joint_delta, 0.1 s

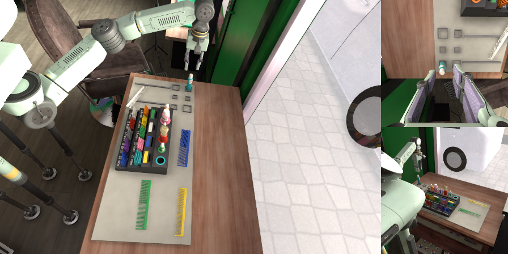R joints -59 109 78 52 81 111 93, 758 325 191, -1 -1 -100, -100 -1 1, 37. Torso joints 608. Base. Camera 683 -438 798, 11 57 -81, 99 4 16

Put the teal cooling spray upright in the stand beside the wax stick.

R497474518491522469525500 B500500500
